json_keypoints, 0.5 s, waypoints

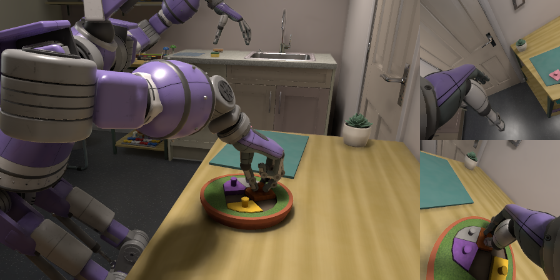R 501 -181 45, 3 4 -100, 96 28 4, 5, tips 15 35 124, 24 55 126, 6 56 125, -10 40 63. L 426 499 278, 0 0 -100, -100 0 0, 96, tips 15 12 123, 21 -106 124, 4 -106 125, -13 -107 122. Base. Camera 441 -824 381, -7 93 -35, 100 7 1
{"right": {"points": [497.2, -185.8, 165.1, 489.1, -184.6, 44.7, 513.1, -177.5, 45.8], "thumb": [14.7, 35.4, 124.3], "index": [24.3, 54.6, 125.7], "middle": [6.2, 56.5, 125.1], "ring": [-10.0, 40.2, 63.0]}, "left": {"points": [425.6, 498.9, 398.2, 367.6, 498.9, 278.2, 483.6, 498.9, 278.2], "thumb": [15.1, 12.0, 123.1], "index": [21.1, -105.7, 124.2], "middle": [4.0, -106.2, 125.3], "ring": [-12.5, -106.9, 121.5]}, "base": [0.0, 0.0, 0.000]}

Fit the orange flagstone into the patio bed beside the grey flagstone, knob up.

{"right": {"points": [497.2, -185.8, 172.8, 483.2, -186.3, 52.2, 518.8, -175.8, 53.8], "thumb": [14.5, 28.0, 124.4], "index": [24.6, 63.1, 125.9], "middle": [6.2, 64.3, 125.2], "ring": [-10.1, 40.2, 63.4]}, "left": {"points": [425.4, 498.6, 398.0, 367.4, 498.6, 278.0, 483.4, 498.7, 278.0]}, "base": [-0.3, -0.3, 0.000]}
